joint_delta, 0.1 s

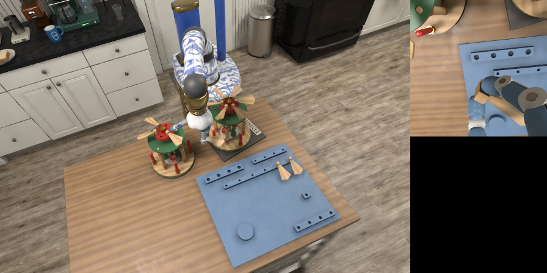R joints 25 42 10 47 -7 93 -72, 590 -207 273, -2 -1 -100, 59 81 -2, 78, tips 0 -115 125, 12 5 148, -11 4 148. Torso joints 571. Base. Camera 1165 -352 1033, -59 16 -79, 36 93 -8

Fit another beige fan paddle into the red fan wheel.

R552452515537496510373485t500500500i492498497m508499497 B500500500
